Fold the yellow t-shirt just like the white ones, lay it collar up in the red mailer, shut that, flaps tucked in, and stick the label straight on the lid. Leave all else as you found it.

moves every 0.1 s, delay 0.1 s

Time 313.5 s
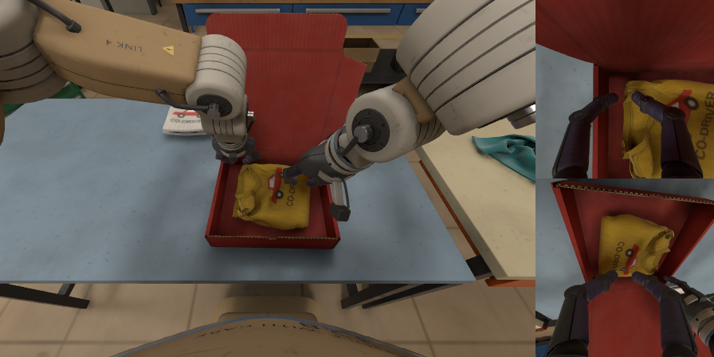C552 R517583311480590538402480496020t500482646i500518646e579502291 L475602342495591541600505502019t500518646i500483647e433515298 E500552

R532495503501500498500 L499494497
R531496503501500498500 L499495496
R531496503502501499500 L498495496
R529497502e529504487 L498495497
R528497502501500499500e526498482 L499495497499500500500
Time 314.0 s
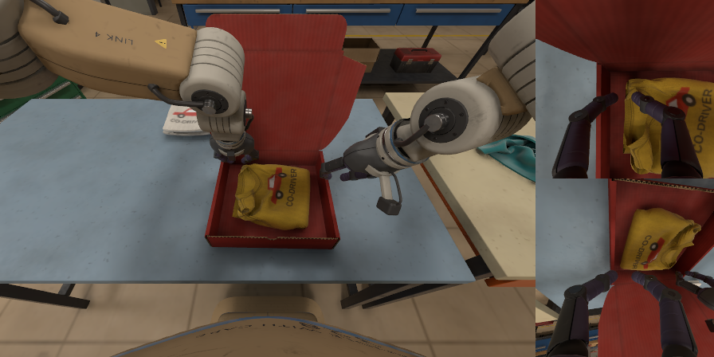C552 R533582313481589540402481496020t500482646i500518646e596503285 L474600341495591542600505502019t500518646i500483647e432513298 E500552

R527498503501500498500e524499483 L499495497e501496498
R525498502 L498495497
R523498502 L499496497
R519498502501501499500 L499496497
R511499501
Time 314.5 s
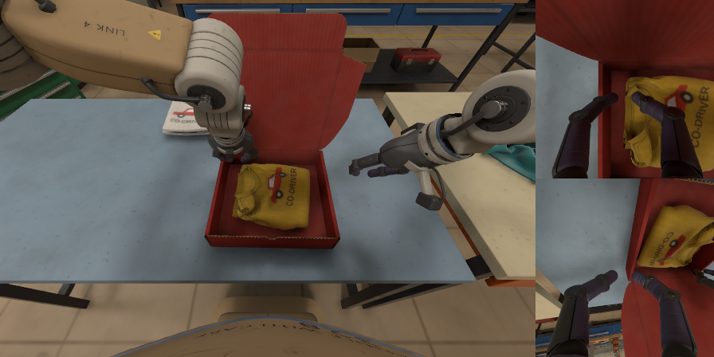C552 R546581315483589542402483496020t500482646i500518646e608505276 L474598340495591541600505501019t500518646i500483647e431511297 E500552

hold
hold
hold
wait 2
R498498499
R497498499 L498499499
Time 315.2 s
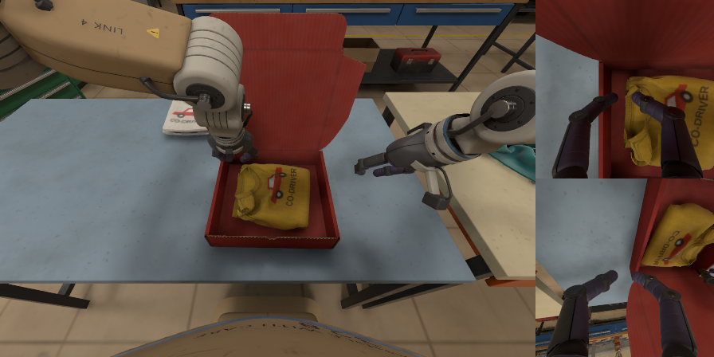C552 R547581315483589542401483496020t500482646i500518646e609505276 L474598340495591541600505501019t500518646i500483647e431511297 E500552

hold
hold
R499498498
hold
L500498497499498499500i500499500
L501498495498495497500
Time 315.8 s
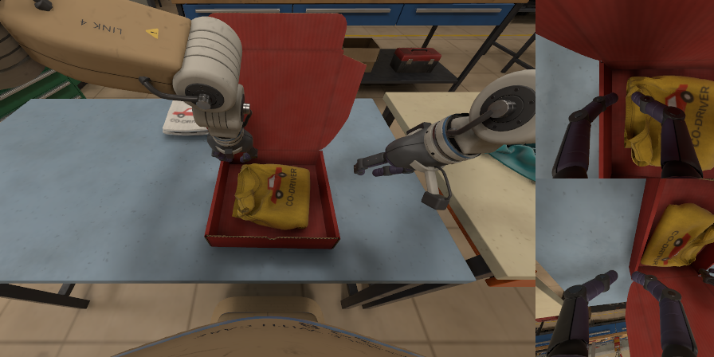C552 R547581315483589542401483496020t500482646i500518646e609505276 L474598339495592540600504503019t500518646i500483647e431511297 E500552

L503499494498492496500
L503499493498490496500e506496498
L504498492497489495500e506494497
L505498491496488494500
L505499491496487494500
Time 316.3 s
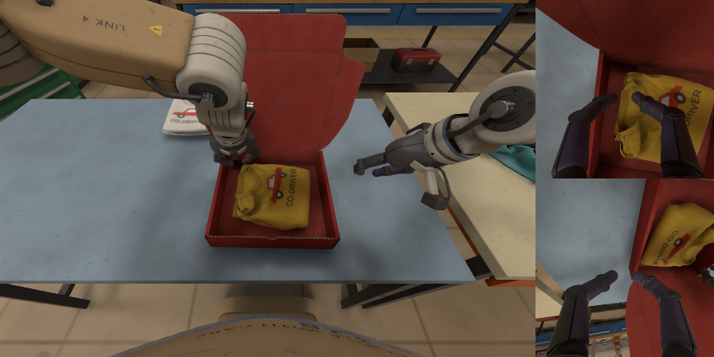C552 R547582315483589542401483496020t500482646i500518646e609505276 L476598336496594535598497519019t500518646i500482647e433510297 E500552

L504499491496486494500
L505499490496486493500e502498499
L506498489496485493500e502496498
L506498489495485493500
L505499489495484492500
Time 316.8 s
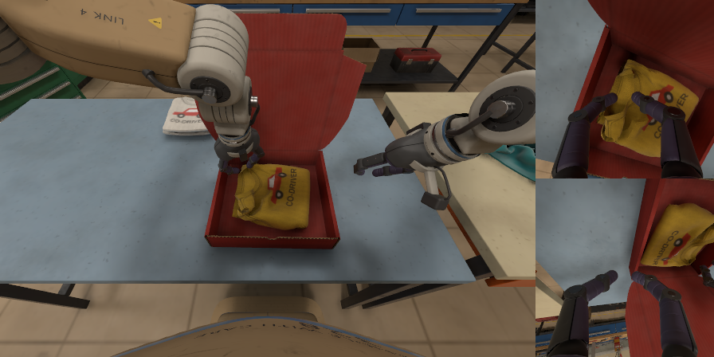C552 R547581315483589542401483496020t500482646i500518646e609505276 L480598331500597526587488548019t500518646i500482647e433510297 E500552

L505499488495483493500
L506499488495483494500
L507499487494483495500
L507500486494482495500e506499499
L508500486494482496500e507497498
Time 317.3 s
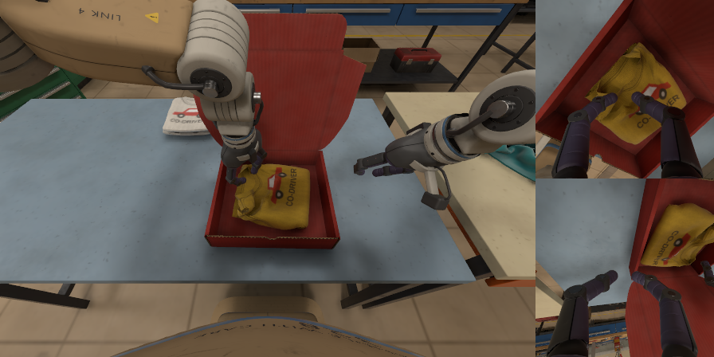C552 R547581315483589542401483496020t500482646i500518646e609505276 L484598324504599517565485575019t500518646i500482647e433511297 E500552

L508501486494483496500e506502500
L507502486494483497500e504507502
L506502487494484497500
L506503488495484497500
L505504489495485497500
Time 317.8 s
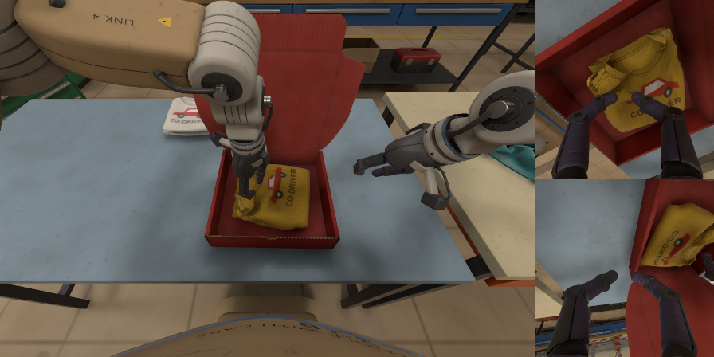C552 R547582315483589542401483496020t500482646i500518646e608505276 L488599318505600508540491591019t500518646i500482647e435514298 E500552

L503505490495486497500e499503501
L502505492495486496500e498502501
L501505494496488497500e497505502
L500506496497490498500
L499511497498492498500
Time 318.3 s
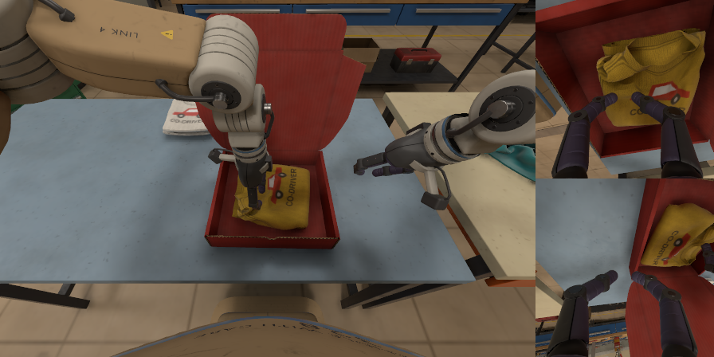C552 R547581315483589542401483496020t500482646i500518646e609505276 L490603314510600501513498599019t500518646i500482647e434516299 E500552

L498519498
L495518498
L494508499
L493501499
L491499499
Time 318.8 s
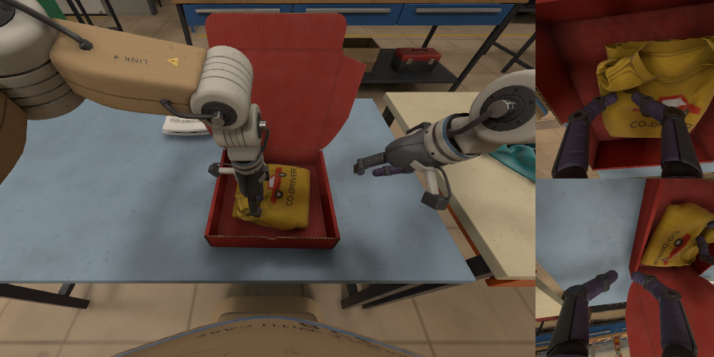C552 R547581315483589542401483496020t500482646i500518646e609505276 L488610313511599500510499600019t500518646i500482647e431521300 E500552

L490499500
L489499500
L489498500
L488498500
L488499500
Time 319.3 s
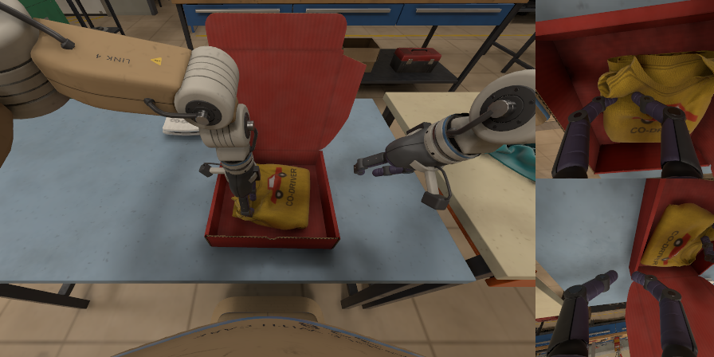C552 R547581315483589542401483496020t500482646i500518646e609505276 L483610314511599501510498600019t500518646i500482647e426521301 E500552

L487499500
L487499500
L488499499
L489500500
L489500500
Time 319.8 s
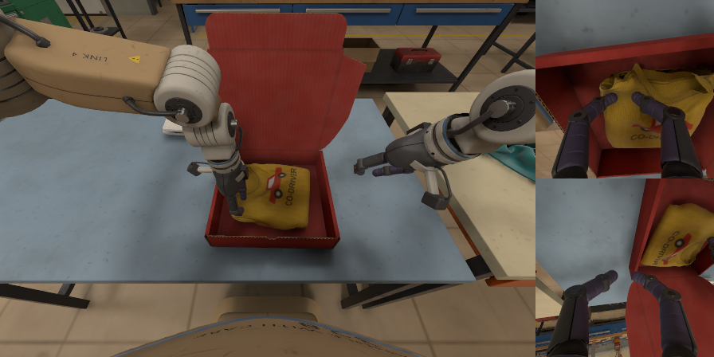C552 R547581315483589542401483496020t500482646i500518646e609505276 L477610314511599501510498600019t500518646i500482647e420521301 E500552

L489500500
L489500500
L490500499
L492499499
L494497499
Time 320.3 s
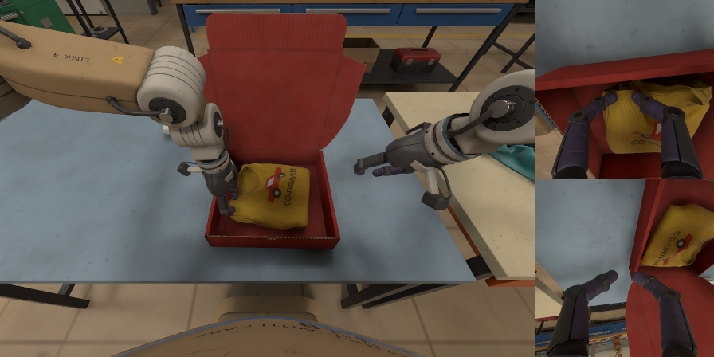C552 R547581315483589542401483496020t500482646i500518646e609505276 L472611315511599501510498600019t500518646i500482647e416521300 E500552

L495493500
L496489500
L497488500
L499488501501500500500
L502488503502500500500
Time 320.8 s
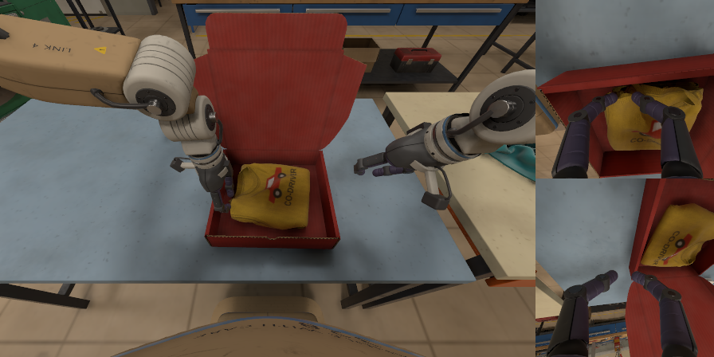C552 R547581315483589542401483496020t500482646i500518646e609505276 L470607315511599501510498600019t500518646i500482647e414518299 E500552

L504488506502500500500
L505489509502500500500
L507491511503500500500
L509492512
L510494511502500500500
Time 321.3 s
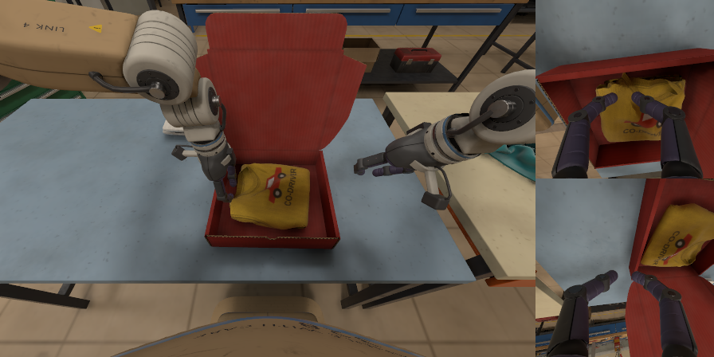C552 R547581315483589542401483496020t500482646i500518646e609505276 L473601320511599505510494599019t500518646i500482647e418515299 E500552

L509496511502500500500
L506497508502500500500
L503498503
hold
hold
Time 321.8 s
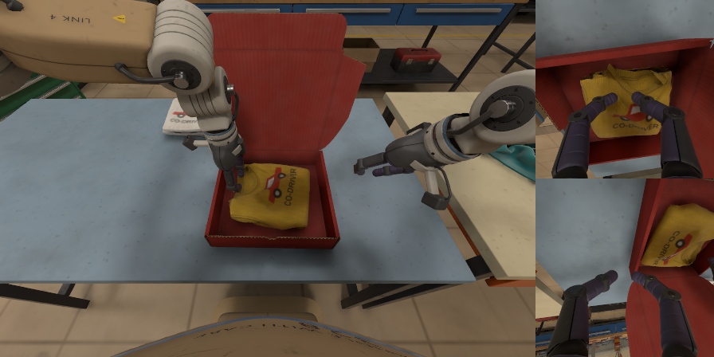C552 R547581315483589542401483496020t500482646i500518646e609505276 L477600325510599507510492599019t500518646i500482647e422515299 E500552

hold
L501499502t500495500i500505500
L504499505502499499500
L505500507t500495500i500505500
L506500509502499499500t500496500i500505500
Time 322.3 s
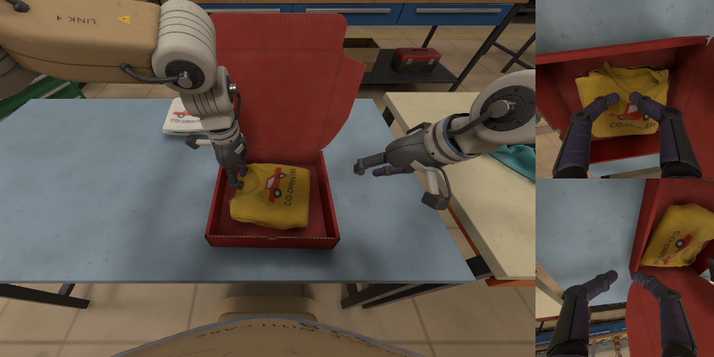C552 R547581315483589542401483496020t500482646i500518646e609505276 L479600327511599509509490599010t500513646i500486647e424515299 E500552

L506501510503499499500t500495498i500509497
L506501510503499499500t500498500i500503500
L506502510503499499500t500493498i500510496
L506503511504499499500t500502501i500498501
L505503511504499498500t500502501
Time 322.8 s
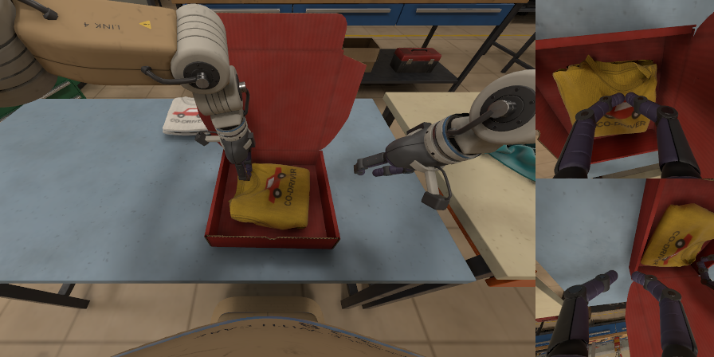C552 R547581315483589542401483496020t500482646i500518646e609505276 L483602334513598515507485599000t500509645i500493645e428517300 E500552

L505504511503499498500
L504505511503498499500
L504506511504498499500
L503507510504498499500
L501509509503498499500
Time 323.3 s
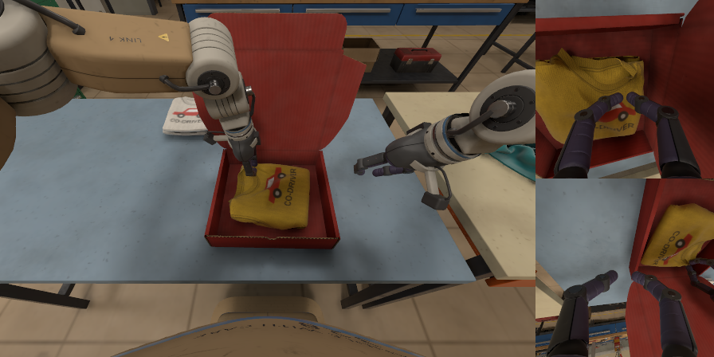C552 R547581315483589542401483496020t500482646i500518646e609505276 L485606340514597520503480598004t500511646i500490646e431521300 E500552

L500509505502498500500
L499508502502499500500e504503500
L498508500
L497506499
L495503500
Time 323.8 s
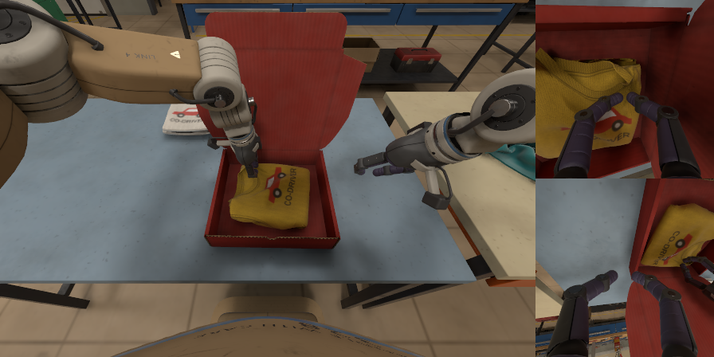C552 R547581315483589542401483496020t500482646i500518646e609505276 L485611342514597522502477597004t500511646i500490646e432523301 E500552

L493501500
L492499499
L492499498
L491499498
L490499499
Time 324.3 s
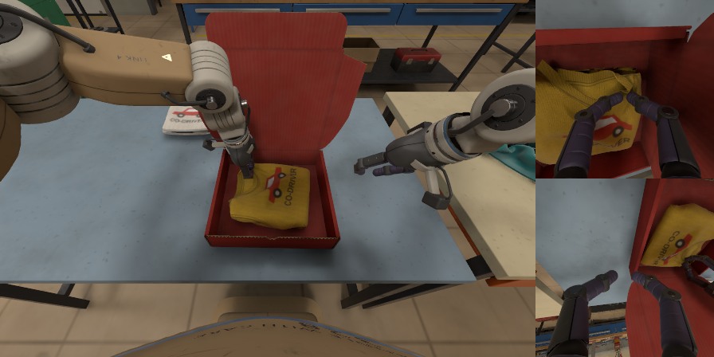C552 R547581315483589542401483496020t500482646i500518646e609505276 L482611343514596522502477597004t500511646i500490646e428523301 E500552

L489499499
L488499498
L488499498
L489499498
L489500498
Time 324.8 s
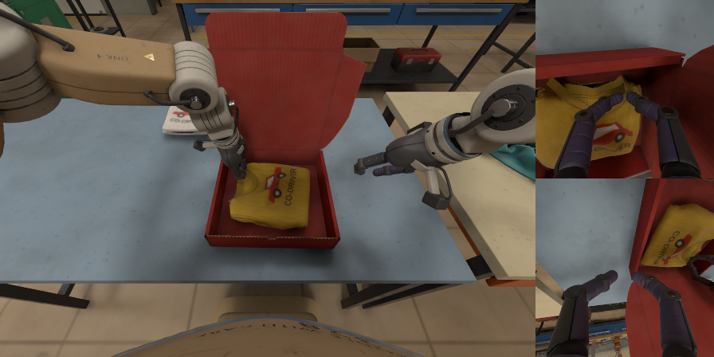C552 R547581315483589542401483496020t500482646i500518646e609505276 L476611342514596523502477597004t500511646i500490646e423522301 E500552

L490500498
L490500498
L491499498
L492499498
L493498498
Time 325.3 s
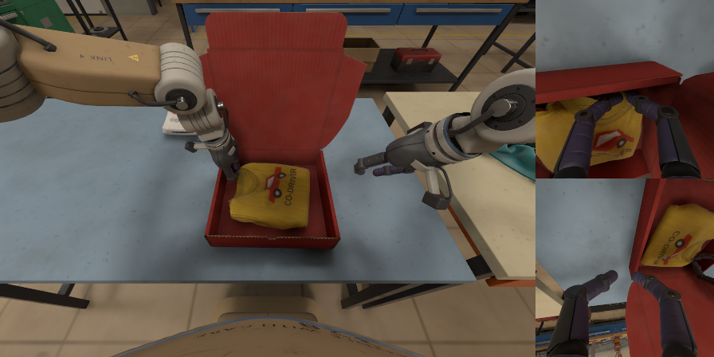C552 R547581315483589542401483496020t500482646i500518646e609505276 L471612342514596522502477597004t500511646i500490646e418522301 E500552

L495494498
L496488498
L496484497
L496482495
L495482492
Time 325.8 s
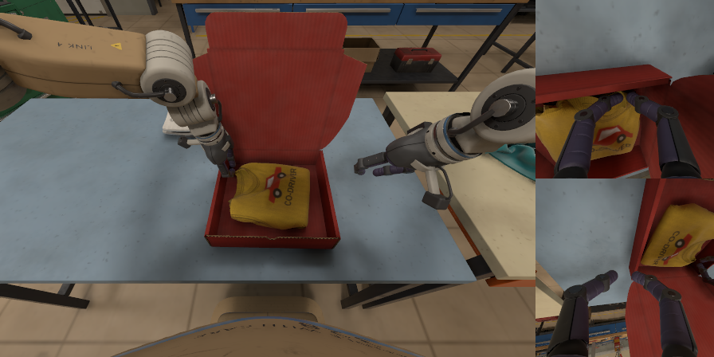C552 R547581315483589542401483496020t500482646i500518646e609505276 L469606341514596523502477597004t500511646i500490646e415519300 E500552

L494481489
L493480487
L492480486
L491480486
L489482486500499500500
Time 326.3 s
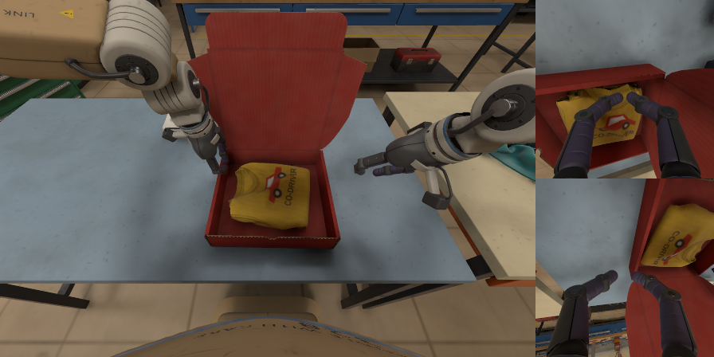C552 R547581315483589542401483496020t500482646i500518646e609505276 L465596335514596523502477597004t500511646i500490646e409512296 E500552

L488483486501500500500
L486483487501500500500
L485485488
L485486488500500500500
L485488489501500500500
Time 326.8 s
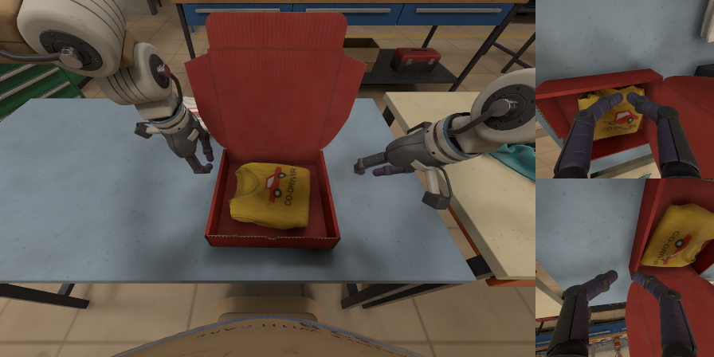C552 R547581315483589542401483496020t500482646i500518646e609505276 L458588328514596525501475597004t500511646i500490646e400507292 E500552

L486489490e487492491
L487491492
L488493493
L493496495500500501500
hold
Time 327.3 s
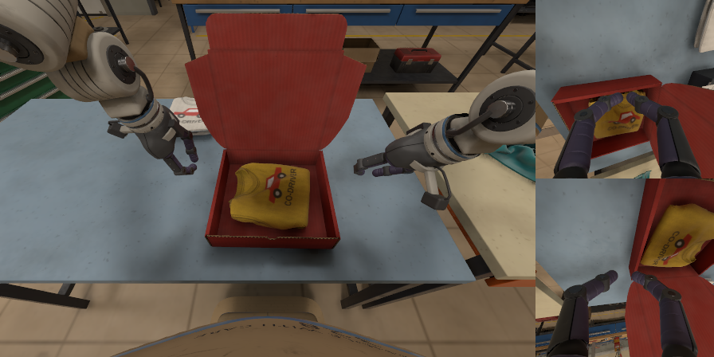C552 R547581315483589542401483496020t500482646i500518646e609505276 L452584325514596526501474597004t500511646i500490646e394505288 E500552

hold
hold
hold
R499497501501499500500t500488500i500512500 L500497500502502501500t500512500i500488500
R498496503502499500500t500476500i500524500 L500495502504505503500t500523500i500476500
R498495504503499500500t500475500i500525500 L500495503505506504500t500530500i500467500
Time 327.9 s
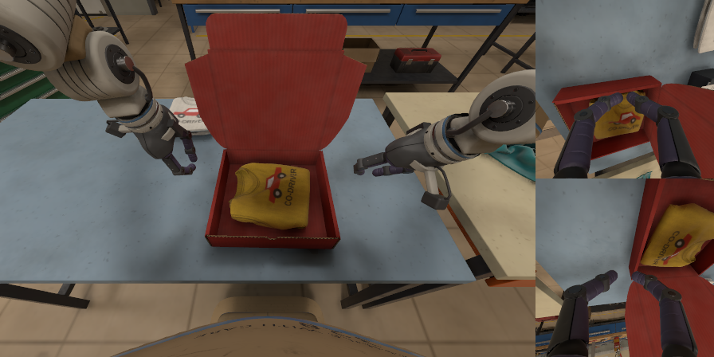C552 R547581316483589543401484495040t500471646i500527647e609505276 L452583325513595528505471596023t500521646i500481646e395504288 E500552

R499495505504499500500i500518500 L500495503505507505500t500524500i500474500
R499495505504499500500 L500494503505508505500
R498495505504499500500 L501494504505508505500
R497494505504499500500 L501494504506508506500
R498494506505499500500 L501494504507508506500
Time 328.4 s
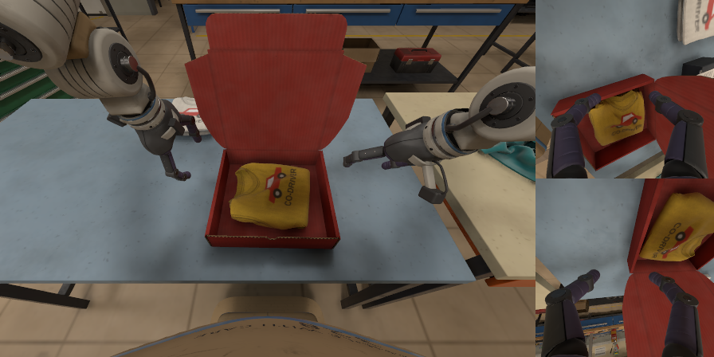C552 R546579319482586549402484492073t500455646i500545647e609505277 L452581328508593536522464590073t500545646i500456646e398501287 E500552

R498494506505499500500 L501493504507509506500
R498494506505498500500 L500493505507510507500
R497493507505498499500 L500493505507510507500
R497493508505499499500 L501493505507510507500
R497493508505499500500 L501492505507510507500
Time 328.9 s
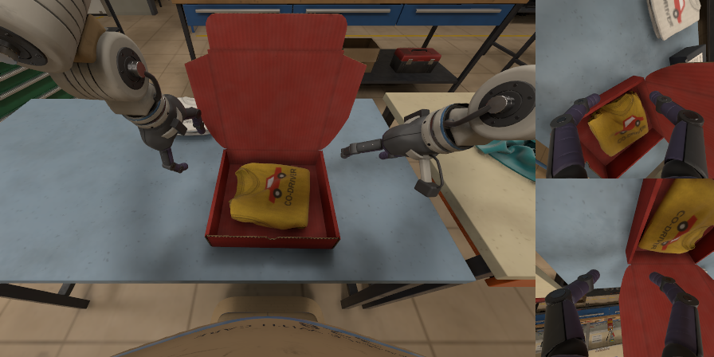C552 R545576324482581555402486488074t500455646i500545647e608505277 L453578331504589545541457581073t500545646i500455646e402498287 E500552

R498493507506498500500 L500492505508510507500
R498493507506498500500 L500492506508511508500
R497493508506498500500 L501493506508512508500
R497493509506498500500 L501492506509512508500
R497492509506499500500 L500492506509512508500e503495498
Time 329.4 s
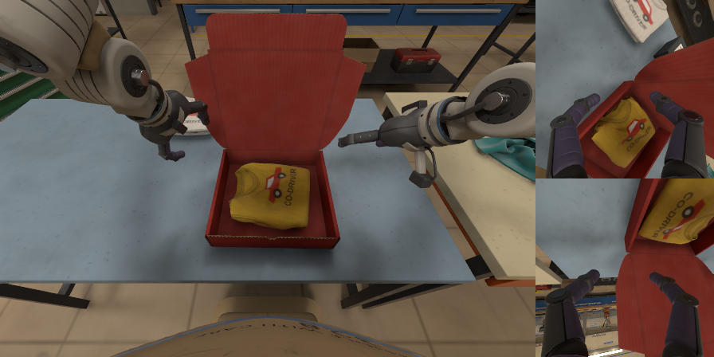C552 R544572329479575563402487483074t500455646i500545647e608506277 L453574336503581558565454561073t500545646i500455646e404496286 E500552

R497492508506499500500 L500492506509512508500
R497493508506498500500 L500492506509512508500
R498493509506498500500 L500492506508512508500
R497492509507498500500 L500492506508512508500
R497492508507498500500 L500492506509512508500
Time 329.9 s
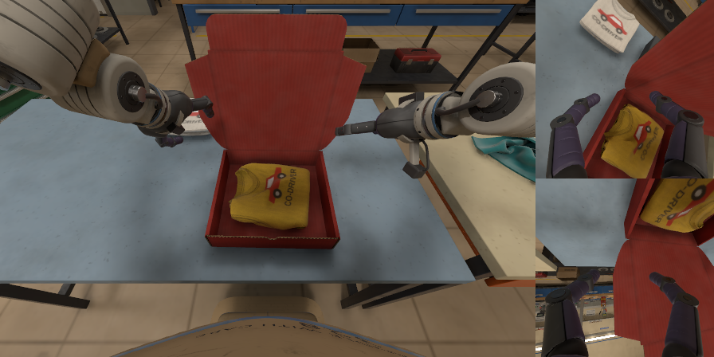C552 R543569335478568570403489479074t500455646i500545647e609508278 L454571340505573569581457539073t500545646i500455646e404495285 E500552

R497492508506498499500e500501500 L500492506509511508500
R497493508506499499500 L500492506508511508500
R497493509506499500500 L500492506508512508500
R497493508506498500500 L500493506508512507500
R497492508506498500500 L500493506508511507500
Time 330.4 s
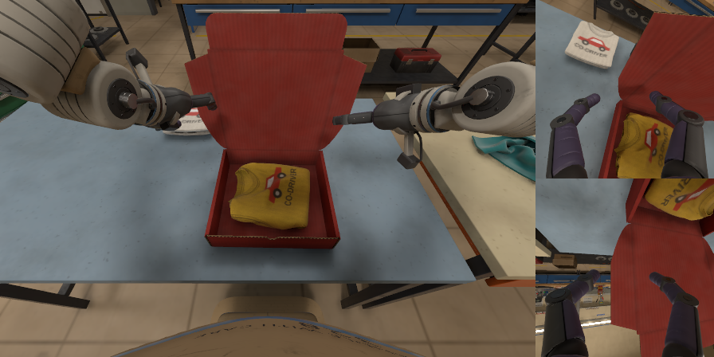C552 R541566340476560576403493475074t500455646i500545647e609509278 L454566344511562577593466514073t500545646i500455646e400496285 E500552

R497493507505498500500 L500493506508511507500
R498493507505498500500 L500493505508511507500
R498493507505499500500 L500493505508510507500
R498494507505499500500 L500493505507510507500
R497495507505498500500 L500493505507509506500
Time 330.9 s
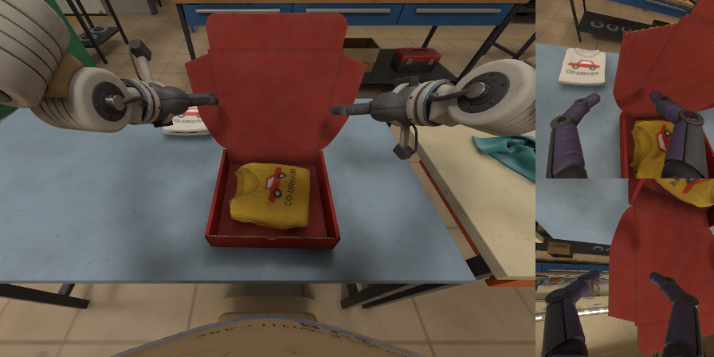C552 R540562345474553581404496472074t500455646i500545647e610512279 L455563348519553583597479491073t500545646i500455646e393500284 E500552

R498494506505499500500 L500493504507509505500e484509497
R498494505505499500500 L500494504506509505500
R498494505504499500500 L500494504506508505500
R498495505504499500500 L500495504505508505500
R498495505504499500500 L500495503505508505500
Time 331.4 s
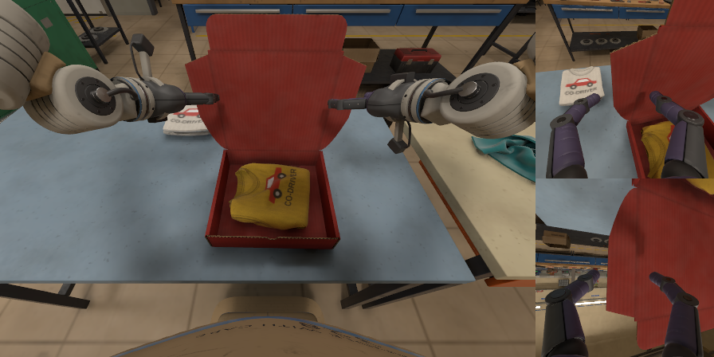C552 R539560349472546584405499469074t500455646i500545647e612515279 L455560352528545585596493472073t500545646i500455646e385505283 E500552

R499495504504499500500 L500495502505507504500
R499495503503499500500 L500496502504506503500
hold
L500498499501501501500
hold
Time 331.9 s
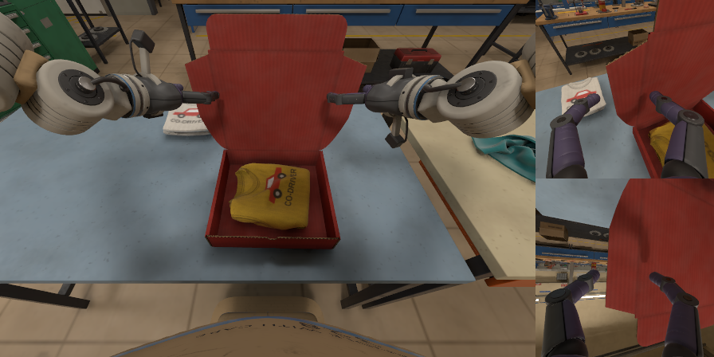C552 R539559351471543586405500468074t500455646i500545647e612516279 L455559353533542585593500464073t500545646i500455646e381509281 E500552

hold
hold
R499499502t500501500i500499500 L504499501t500499500i500502500
R499499504 L508499504i500501500
R500500504t500504500i500494500 L506499505t500496500i500507500
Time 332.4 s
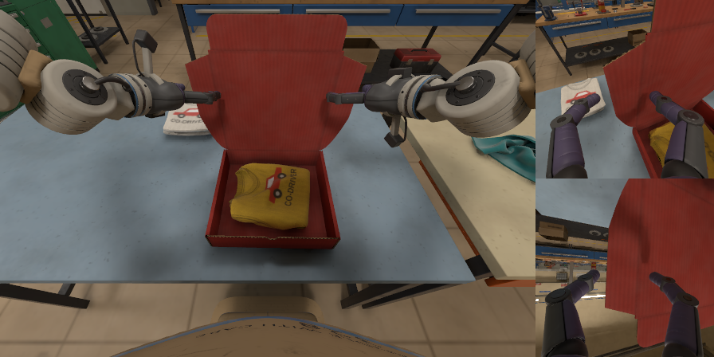C552 R539559353471543586405500468073t500455646i500544647e612517280 L457559354533542585593500464072t500545646i500456646e383509283 E500552

R500499504t500500499i500499500 L502499504t500500499i500501500
R499498504t500505500i500493500 L500498503t500496500i500506500
R499498503t500501500i500499500 L500498503t500499500i500499500
R499499503i500501500 L500499503t500499500
R500499503t500501500i500499500 L501499503t500499500i500501500
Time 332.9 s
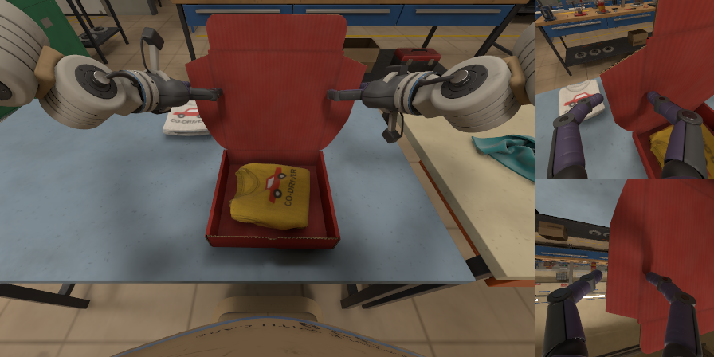C552 R539559355471543586405500468065t500459646i500540647e612518280 L458559357533542585593500464065t500541646i500459647e383510284 E500552

R499498501t500501500i500500499 L501498501500499499500i500501500
R498498499501501500500t500501500 L502498499500498499500t500499500i500501500
R497498497501502500500t500504500i500494500 L502498497500498500500t500496500i500506500
R498499497500503500500t500509499i500487499 L502499497500498500500t500496500i500504500
R498499497500503500500t500513498i500481497 L502498497500497500500t500496500i500506500
